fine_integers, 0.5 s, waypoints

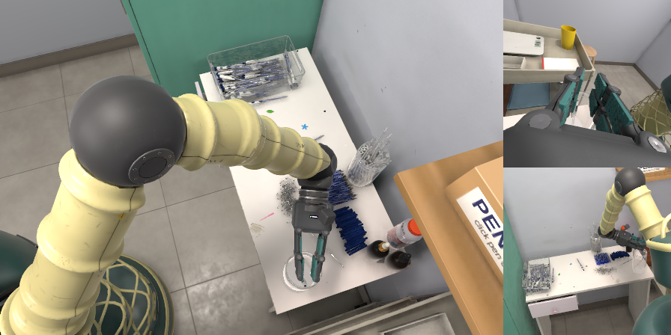R 431 -599 915, -86 -35 -38, -38 93 -1, 20. Camera 281 -537 1719, 35 18 -92, 46 -89 0
43084,-59870,91514,3722,-19305,2585,2026

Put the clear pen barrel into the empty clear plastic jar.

46113,-58609,97011,3724,-19304,2606,10231
